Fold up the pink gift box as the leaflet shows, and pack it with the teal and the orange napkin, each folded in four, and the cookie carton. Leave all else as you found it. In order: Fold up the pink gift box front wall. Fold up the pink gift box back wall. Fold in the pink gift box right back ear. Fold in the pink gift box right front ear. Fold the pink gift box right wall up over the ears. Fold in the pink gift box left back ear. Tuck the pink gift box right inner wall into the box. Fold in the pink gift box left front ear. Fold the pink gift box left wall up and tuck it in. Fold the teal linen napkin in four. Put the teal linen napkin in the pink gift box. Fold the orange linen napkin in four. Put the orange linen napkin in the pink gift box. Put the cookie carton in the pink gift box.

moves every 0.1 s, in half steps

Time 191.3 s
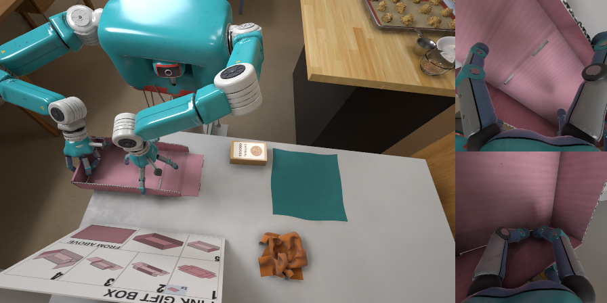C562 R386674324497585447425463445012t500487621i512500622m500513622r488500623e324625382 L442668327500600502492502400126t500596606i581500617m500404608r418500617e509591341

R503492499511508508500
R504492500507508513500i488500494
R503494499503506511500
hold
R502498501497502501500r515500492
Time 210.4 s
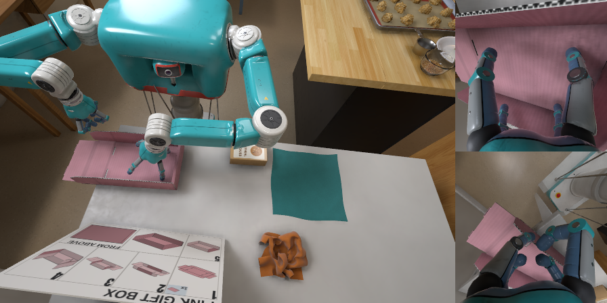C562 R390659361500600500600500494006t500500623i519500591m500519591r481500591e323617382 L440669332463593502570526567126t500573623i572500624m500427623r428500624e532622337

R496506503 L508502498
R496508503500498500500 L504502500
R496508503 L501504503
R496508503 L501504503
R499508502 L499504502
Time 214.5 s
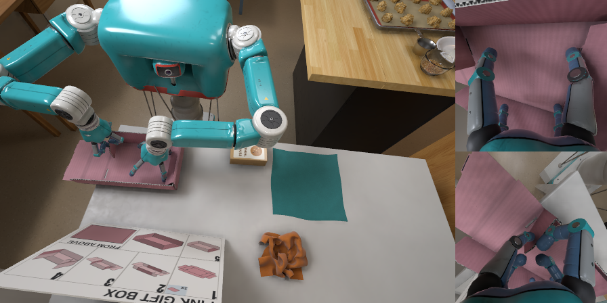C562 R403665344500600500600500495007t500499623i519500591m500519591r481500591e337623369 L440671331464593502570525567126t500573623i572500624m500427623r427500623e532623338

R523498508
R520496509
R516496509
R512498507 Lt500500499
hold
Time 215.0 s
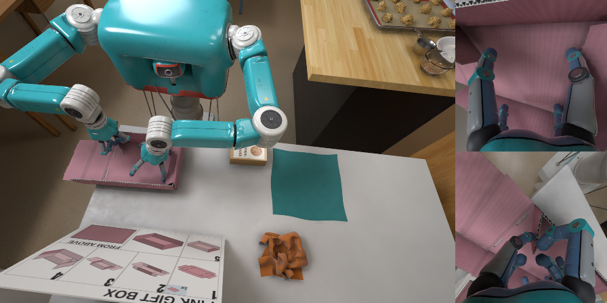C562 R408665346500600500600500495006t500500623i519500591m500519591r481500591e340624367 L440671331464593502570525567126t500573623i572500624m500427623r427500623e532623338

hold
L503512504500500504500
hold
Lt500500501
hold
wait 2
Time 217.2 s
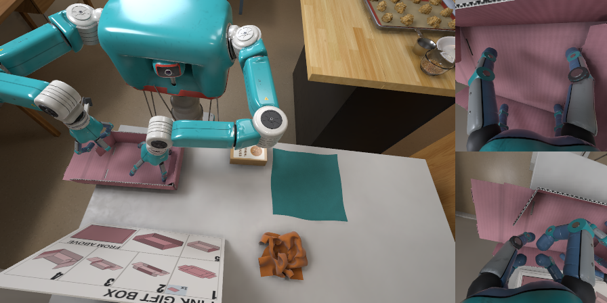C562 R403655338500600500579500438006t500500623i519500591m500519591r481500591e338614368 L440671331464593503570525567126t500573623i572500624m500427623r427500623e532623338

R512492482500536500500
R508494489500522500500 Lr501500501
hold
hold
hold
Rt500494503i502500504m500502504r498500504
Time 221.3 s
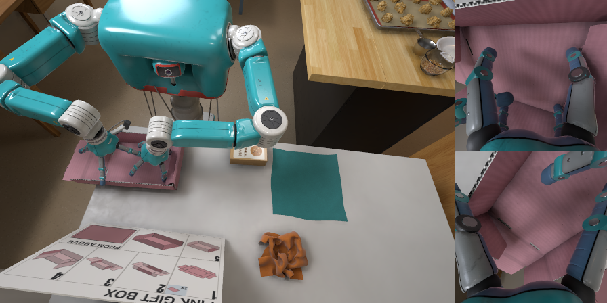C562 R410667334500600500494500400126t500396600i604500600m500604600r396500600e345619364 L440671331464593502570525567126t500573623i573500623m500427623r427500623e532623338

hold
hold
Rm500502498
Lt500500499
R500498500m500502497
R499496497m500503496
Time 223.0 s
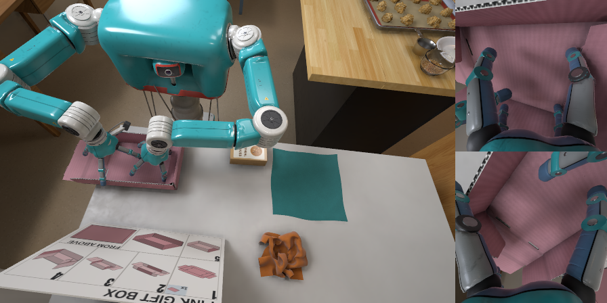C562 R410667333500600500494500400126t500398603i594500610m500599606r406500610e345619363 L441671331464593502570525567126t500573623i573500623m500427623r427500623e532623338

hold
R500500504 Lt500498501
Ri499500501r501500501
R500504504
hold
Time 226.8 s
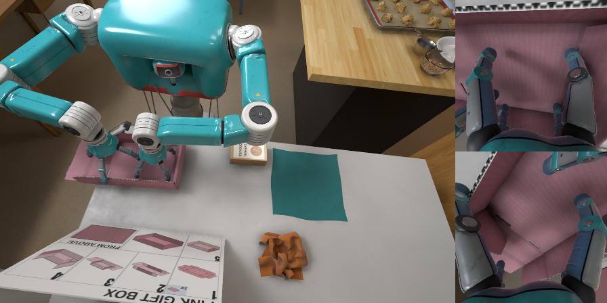C562 R411667333500600499494499400126t500403607i582500617m500591611r418500617e346619363 L444672331487599501574509567126t500572624i573500623m500427623r430500624e524617337

L512502499499500488500r493500497
L512504499499500488500
L511504501499500488500r492500497
hold
L507500499500498496500r491500496
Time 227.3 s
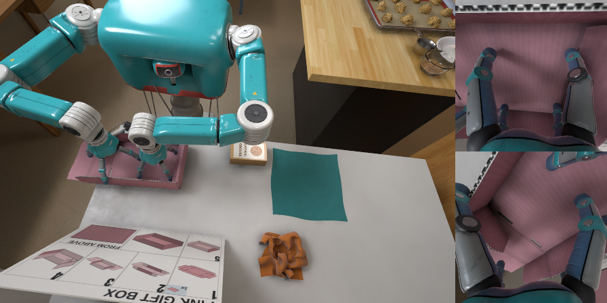C562 R411667333500600500495500400126t500403607i582500617m500590611r418500617e346619363 L445673331494600501575504566126t500572624i573500623m500427623r429500624e521616336

Lt500506497
Rt500504504m500497502
L504498500r490500495
hold
Lr489500495
Lt500506498
Lr489500495
L502498501
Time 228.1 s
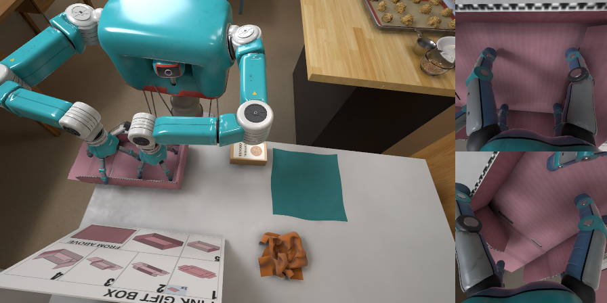C562 R411667333500600500495500400126t500403607i582500617m500591611r418500617e346619363 L446673331494600500574504567126t500572623i573500623m500427623r429500624e521616336

L500498500500500500500t500506497r488500494
L497498501
L496498500
L495496502499498502500
L495496502
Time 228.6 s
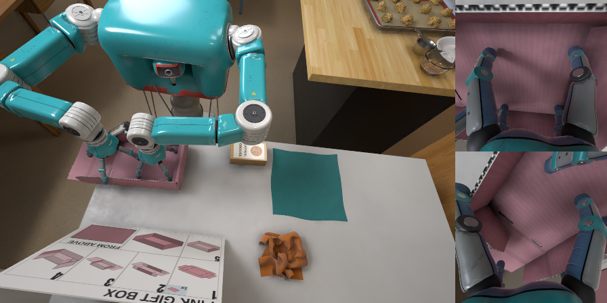C562 R411667333500600500494500400126t500403607i582500617m500591611r418500617e346619363 L445673331493600500574505567126t500577621i573500623m500427623r425500622e520616336

Lt500501500
L498498499500500500500t500499501r493500497
Lt500498501r494500497
Lt500497501r495500498
Lt500496501r496500498
Lt500496502
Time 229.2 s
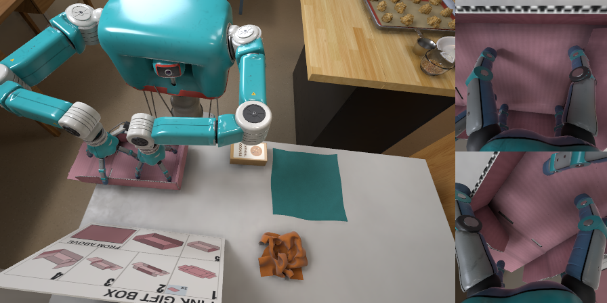C562 R411667333500600500494500400126t500404607i582500617m500591611r418500617e346619363 L444673331493600501574505567126t500575622i573500623m500427623r424500622e520617336

Lt500496502r497500498
Lr497500499
Lr498500499
Lt500497501
L499496502t500497501r498500499
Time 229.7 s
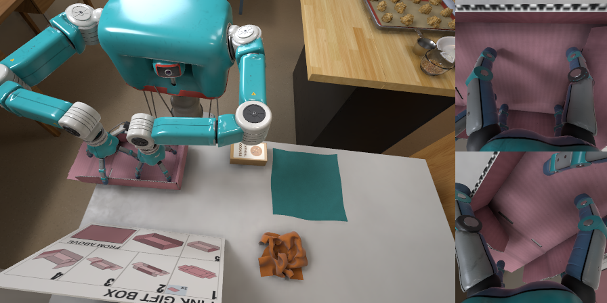C562 R411667333500600500494500400126t500404607i582500617m500591611r418500617e346619363 L444673331493600501574505567126t500573623i573500623m500427623r426500623e520617336

L497488501t500497501r498500499
L495482502
L495478502t500500501r498500499
L495478502t500502500
L497472501t500502499
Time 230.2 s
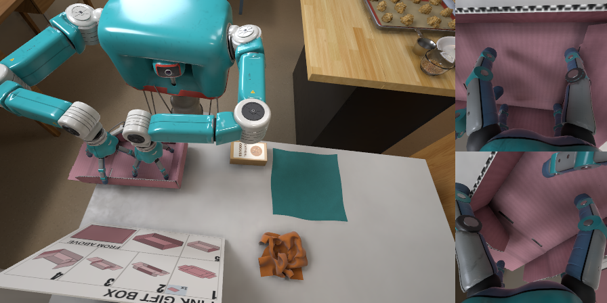C562 R410667333500600500495500400126t500403607i582500617m500591611r418500617e346619363 L443670331493600501574505567126t500572624i573500623m500427623r429500624e519615336

L500466500499500497500
L502462501r495500498
L502460501
L507458499498498495500t500502499
L513458498t500503499r494500497
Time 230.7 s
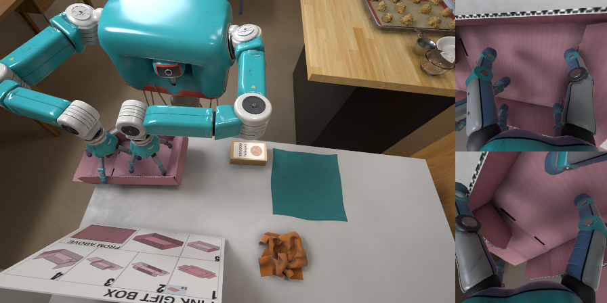C562 R411666333501600499495499400126t500402605i582500617m500592611r418500617e346618363 L443661331494600500574504567126t500570624i573500623m500427623r429500624e518610337

Rt500504503m500492506 L514456499
L516458500500498496500t500498499i495500500m500504500r499500498
L522466498499484493500t500491499i487500500m500512500r509500499
L526474498499470493500t500491499r509500499
L528478499501464494500t500491499i488500500m500511499r507500498
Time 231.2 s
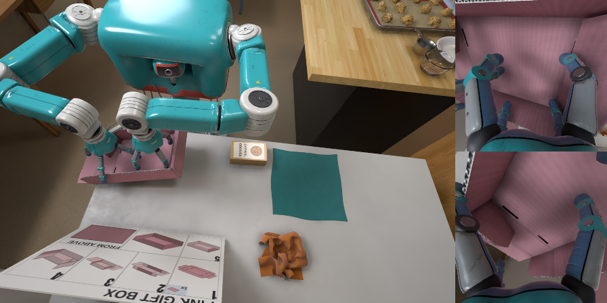C562 R411665334501600499497499400126t500402605i582500617m500594609r418500617e345618363 L447654331496600500565503576110t500561624i560500623m500438624r445500625e521606337

L528478499501462494500t500493500i488500500m500510500r507500499
L529478497499462493500t500495500i488500500m500511500r507500498
Rt500505503i498500501r502500501 L523484499498462495500t500495500i488500500m500512500r509500499
Rt500506504m500493504 L517490502500464496500t500493500i490500500m500511500r509500500
Rt500506504i497500501 L512496502501464498500t500492500i495500500m500505500r505500500
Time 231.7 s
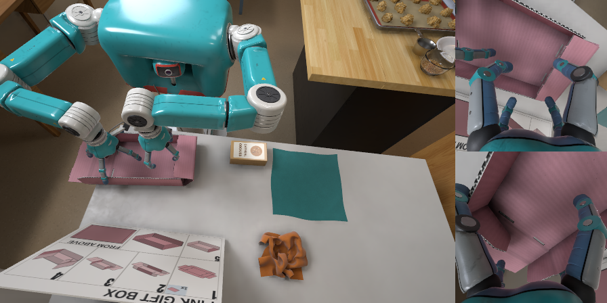C562 R410667333500600500495500400126t500404607i581500617m500589612r419500617e345619363 L453651330500600500536500593084t500551623i545500623m500454623r456500623e525603338

Rr502500501 L511498501500464500500t500491500i496500500m500505500r503500500
L511496501500466500500t500495500i499500500m500501500r501500500
L511496501500466500500t500494499i484500497m500516497r516500497
L511496501498466499500t500498500i499500500m500502500r501500500
L512496499498466499500t500492499i491500499m500509499r508500499
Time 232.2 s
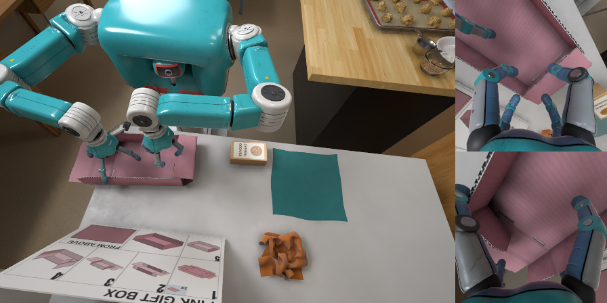C562 R410667333500600500495500400126t500405607i579500618m500589612r421500618e345619363 L456650330500600500504500600067t500543623i537500622m500462622r464500623e528602338

L510496499500466500500t500499500i506500501m500495501r493500501
Rt500505504m500495503 L509496500500466500500
L511496501500466500500
L511496501499466502500
L511496501499466502500
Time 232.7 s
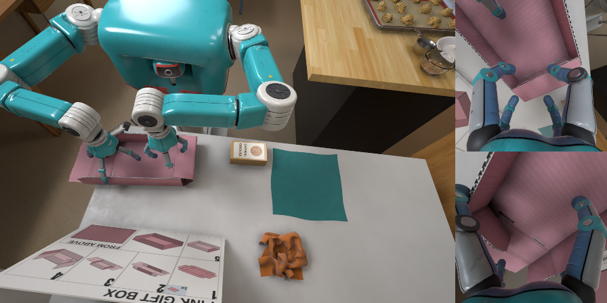C562 R410667333500600500495500400126t500405607i579500618m500589612r421500618e345619363 L459650330500600500472500596070t500542623i541500623m500459623r459500623e531601339

L511496501500466500500i501500500e512490504
L509496500500466500500
L509496500500466500500
L511496501500466500500
L511496501500466500500
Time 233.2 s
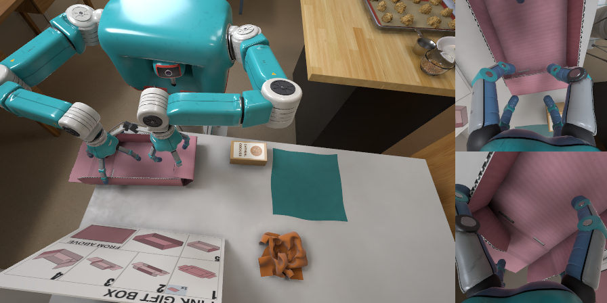C562 R410667333500600500495500400126t500405607i579500618m500589612r421500618e345620363 L461650330500600500446500584070t500542623i541500623m500459623r459500623e534599339

L509496500500468500500
Rt500506505 L506496501500480500500
L502496501500492500500
hold
L499498502
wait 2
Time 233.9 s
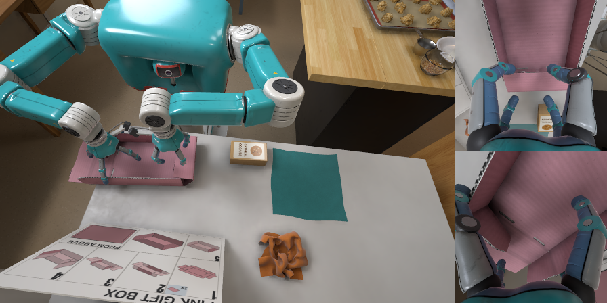C562 R410667333500600500495500400126t500405607i579500618m500589612r421500618e345619363 L463649330500600500433500574070t500542623i541500623m500459623r459500623e535598340

R500502500 L517500502499500511500
L533504502499498522500
R500504500 L540506501500496530500
L538506502502496530500
R499504502 L538506502502498530500
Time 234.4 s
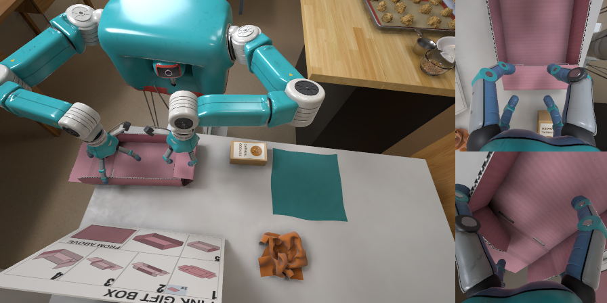C562 R410668333500600500495500400126t500405607i579500618m500589612r421500618e345620363 L470651330480598500433486573070t500542623i541500623m500459623r458500623e551603344

R499506502 L540506501501498528500
L538506502501498528500
L535506503500498530500
L524510502502498530500
L513516500503500529500
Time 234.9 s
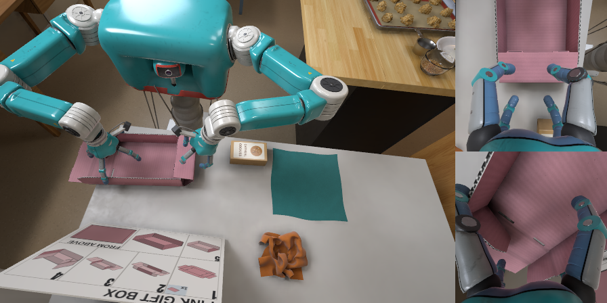C562 R410668333500600500495500400126t500405607i579500618m500590612r421500618e345620363 L478653330454589500438468571070t500542623i541500623m500459623r458500623e571610355

L507518499501500528500
L506520501500500530500
L506518501500500530500
L506518501500500530500e527522530
L502518501500500525500
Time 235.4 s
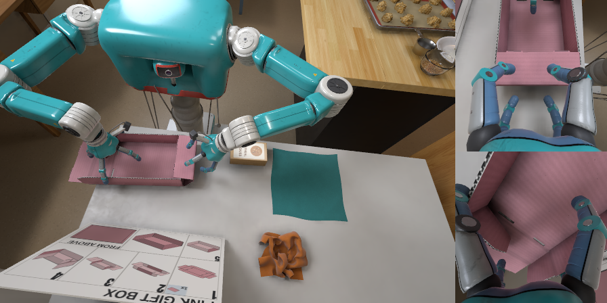C562 R410668333500600500495500400126t500405607i579500618m500590612r421500618e345620363 L480659330432573500448452571070t500542623i541500623m500459623r458500623e580617364

L497518501501500519500
L496516500500500516500
L493516501499500515500
L490510501500500509500
L486502501
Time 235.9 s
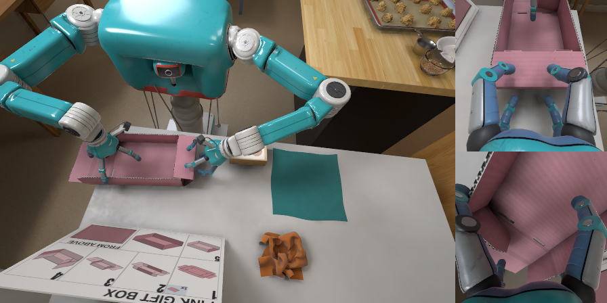C562 R410668333500600500495500400126t500405607i579500618m500590612r421500618e345620363 L478663330422563500456445571070t500542623i541500623m500459623r458500623e582623366

L481496501
L481496501
L484494500500500496500
L486492501499500488500
L486490501499500486500
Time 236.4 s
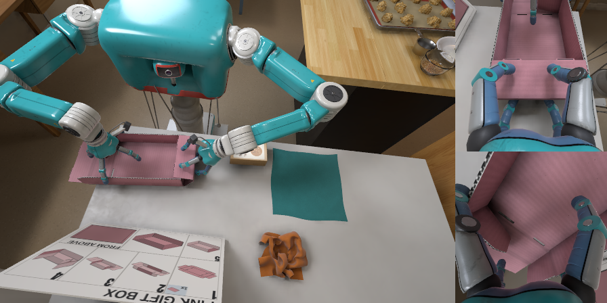C562 R410668333500600500495500400126t500405607i579500618m500590612r421500618e345620363 L474663330425566500454447571070t500542623i541500623m500458623r458500623e579623362

L486488501500500484500
L484490500500500479500
L482492499501500473500
L480494499500500470500
L480494499498500470500
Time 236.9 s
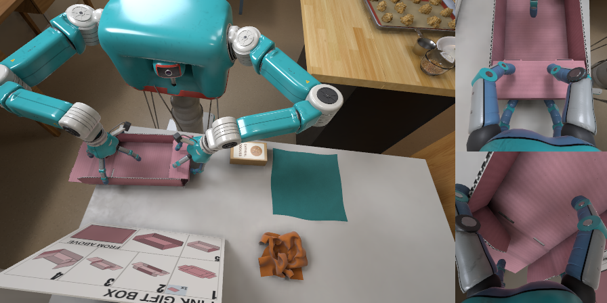C562 R410668333500600500495500400126t500405607i579500618m500590612r421500618e345620363 L469662330440580501444458571071t500542623i541500623m500458623r458500623e570617354

L484494500498500474500
L487496500500500479500
L488498501501500482500r501500500
L488500501501500482500m500501500
L488500501499500481500
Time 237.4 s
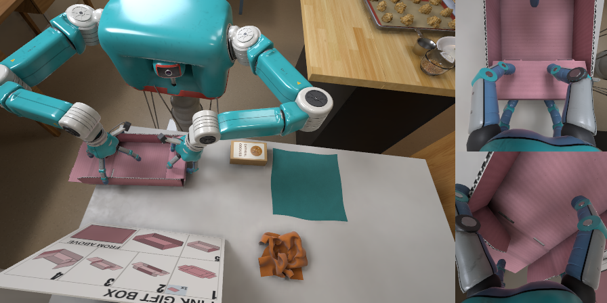C562 R410668333500600500495500400126t500405607i579500618m500590612r421500618e345620363 L467662330456590501437469571071t500542623i541500623m500458623r458500623e559613347

L490498501498500483500e466480484
L493498501499500488500
hold
hold
Lr502500500
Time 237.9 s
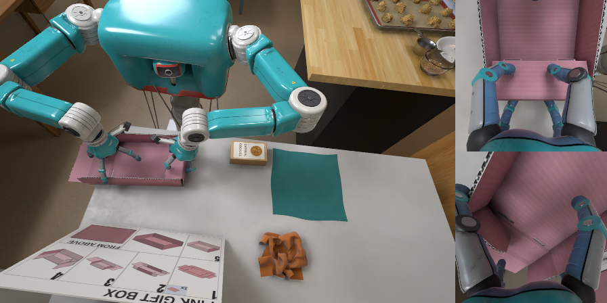C562 R410668333500600500495500400126t500405607i579500618m500590612r421500618e345620363 L465663330466594500434476571071t500542623i541500623m500458623r458500623e554611344

hold
hold
L497498501500500496500
L496500500500500491500m500502500
L493500501499500488500
L495500502499498488500
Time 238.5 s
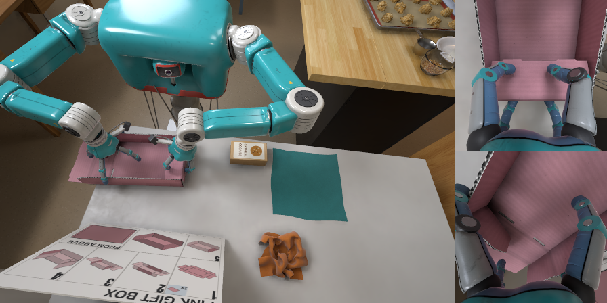C562 R410668333500600500495500400126t500405607i579500618m500590612r421500618e345620363 L465663330470595500433479571070t500542623i541500623m500458623r458500623e551610343

L495500502500498487500
L494500499500500487500
L494502499500500487500
L497504501499500486500
L497506501499500486500r501500499
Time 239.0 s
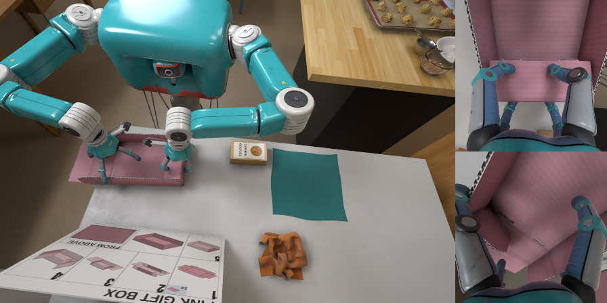C562 R410668333500600500495500400126t500405607i579500618m500590612r421500618e345620363 L464665330484599500430488571070t500542623i541500623m500459623r458500623e544608340

L497504501500500487500
L497506501500500487500m500500499
L497506501500500487500
L497506501499500488500
L497506501499500488500
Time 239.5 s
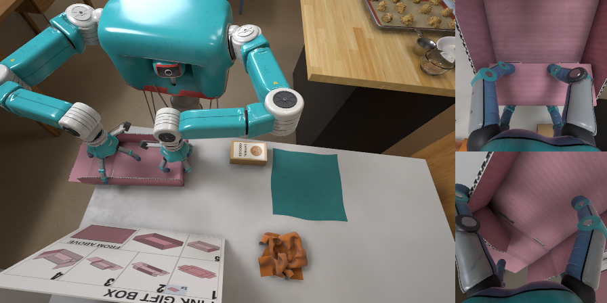C562 R410668333500600500495500400126t500405607i579500618m500590612r421500618e345620363 L463666330495600500430496571070t500542623i542500623m500459622r459500622e538607339

L497506501499500488500m500500501r500500501
L497504501499500488500
L497504501499500490500m500500501
L497506501500500491500
L500502500501500494500
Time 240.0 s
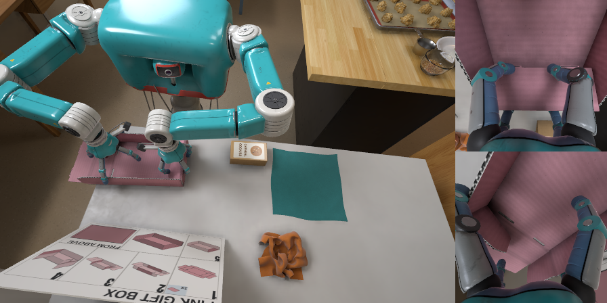C562 R410668333500600500495500400126t500405607i579500618m500590612r421500618e345620363 L463669330506600500430504571071t500542623i542500623m500458623r458500623e532607338

hold
L500498500
hold
Li500500501
hold
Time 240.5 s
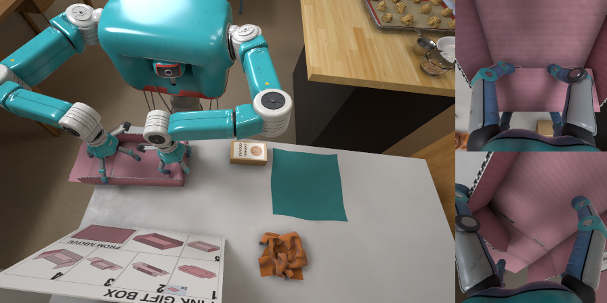C562 R410668333500600500495500400126t500405607i579500618m500590612r421500618e345620363 L463669330507600500430505571071t500542623i542500623m500458623r458500623e531607338

hold
R499502502 L502500501t500498500i497500500m500503500r503500500
R499500502 L502502501t500494500i491500499m500509499r509500499
L504502502t500491498i486500497m500514497r514500497
L504502500499500502500t500495499i491500498m500509498r509500498
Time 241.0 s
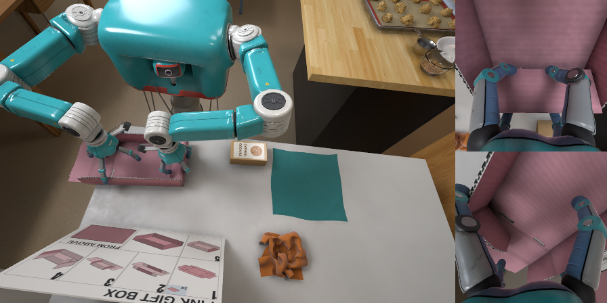C562 R410668333500600500495500400126t500405607i579500618m500590612r421500618e345619363 L464670330507600500430505571061t500537623i537500623m500463623r462500623e532607338

L504502500t500495499i491500498m500510498r510500498
L504502502501500503500t500500501i498500500m500503500r504500500
L504502502t500498500i495500499m500506499r506500499
L504502502499500502500t500501500i499500500m500501500r501500500
L504504502499500502500t500499499i496500499m500504499r504500499
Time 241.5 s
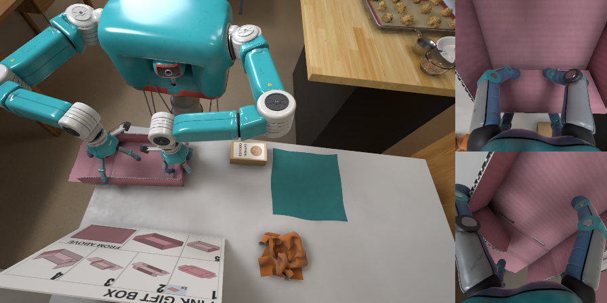C562 R410668333500600500495500400126t500405607i579500618m500590612r421500618e345619363 L465671330505600500430504571051t500533622i531500622m500469622r468500622e534608338

L506504501t500502500i501500500m500499500r499500500
L506504501501500503500t500499500i497500499m500503499r503500499
L506502501t500501500i501500500m500499500r499500500
Lt500501500i501500500m500498500r498500500
Lr497500501
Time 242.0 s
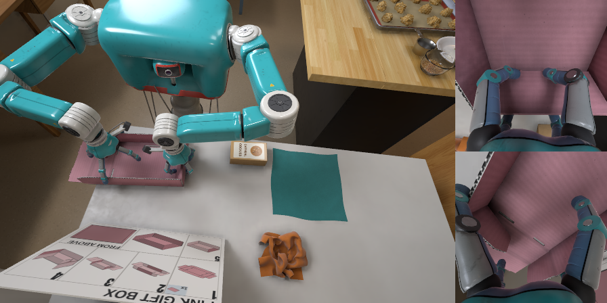C562 R410668333500600500495500400126t500405607i579500618m500590612r421500618e345619363 L466672330503600500430502571051t500534622i532500622m500469621r469500621e536609338

Lm500498501r498500501
hold
hold
hold
hold
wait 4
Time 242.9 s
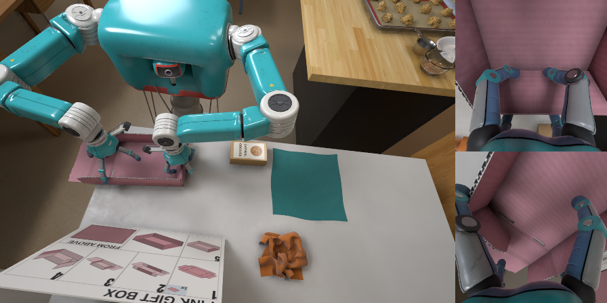C562 R410668333500600500495500400126t500405607i579500618m500590612r421500618e345619363 L466672330503600500430502571054t500534622i532500622m500467622r467500622e536609338

hold
hold
hold
hold
hold
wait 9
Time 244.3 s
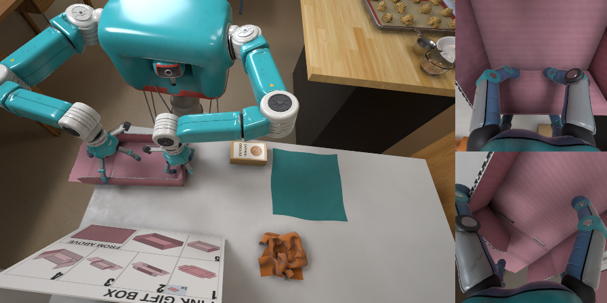C562 R410668333500600500495500400126t500405607i579500618m500590612r421500618e345619363 L466672330503600500430502571054t500534622i532500622m500467622r467500622e536609338

hold
hold
hold
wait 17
L502496501
hold
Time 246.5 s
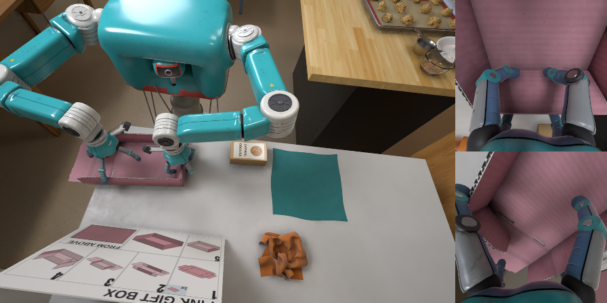C562 R410668333500600500495500400126t500405607i579500618m500590612r421500618e345619363 L466672330503600500430502571054t500534622i533500622m500467622r467500622e536609338

L504498502499500502500
hold
L504500502
Li499500500
L504500500501500503500
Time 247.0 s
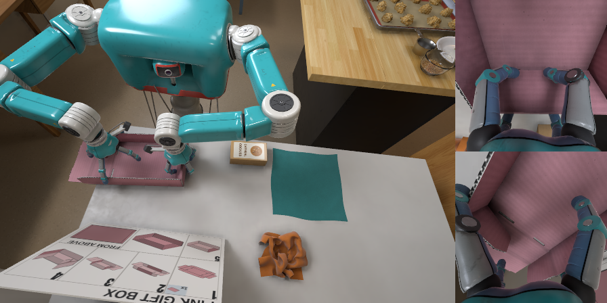C562 R410668333500600500495500400126t500405607i579500618m500590612r421500618e345619363 L467672330502600500430502571054t500535622i533500622m500467622r467500622e537609338

hold
L504500502t500495500i493500499m500506499r506500499
Lt500494500m500507499r507500499
L504500500t500493499i491500498m500508498r508500498
Lt500493499i490500498m500508498r508500498
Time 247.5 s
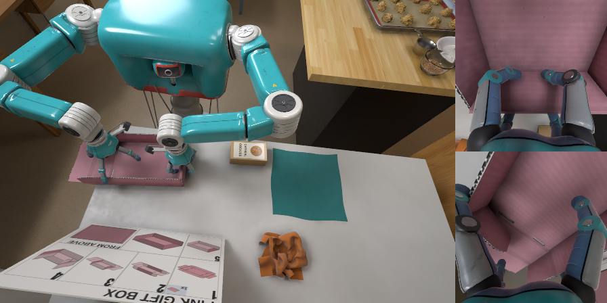C562 R410668333500600500495500400126t500405607i579500618m500590612r421500618e345619363 L468673330501600500430501571042t500529622i528500621m500474621r474500621e538609339

L504498502499500502500t500492499i489500498m500509498r509500498
L504498502t500492498i489500497m500509498r509500498
Lt500492498i489500497m500509498r509500498
Lt500492498i488500497m500509498r509500498
Lt500493498i489500497m500507498r507500498
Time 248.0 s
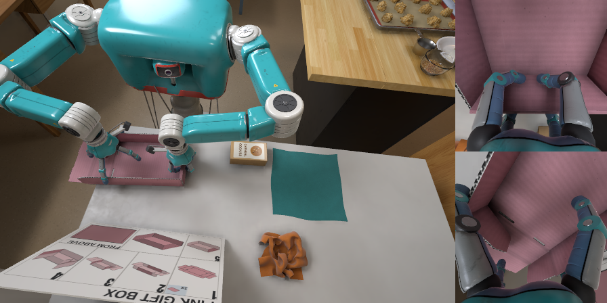C562 R410668333500600500495500400126t500405607i579500618m500590612r421500618e345619363 L468673330500600500430500571023t500521621i521500621m500485619r485500619e539609339

L504498502t500493498i488500496m500506498r506500498
hold
Lm500506497
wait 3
Lt500495498r506500497
hold
hold
L502498501501498503500t500489495i481500490m500514492r514500492
L502496501502498505500t500484492i475500486m500520488r519500488
